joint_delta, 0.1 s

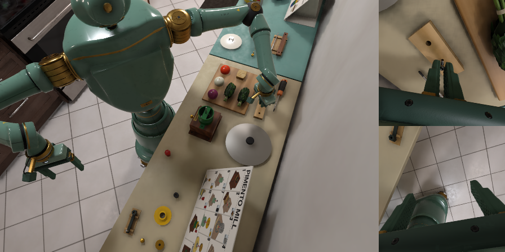R joints 125 80 -105 130 -125 108 23, 391 -350 239, 24 -3 -97, -14 -99 0, 90. L joints 82 85 -95 104 -132 88 -98, 386 519 52, 1 17 -99, -100 9 0, 8. Torso joints 341. Base. Camera 746 4 940, -41 14 -90, 42 91 -5

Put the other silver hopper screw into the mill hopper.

R500500500499500500500500 L525480521530478579538497 B500500500
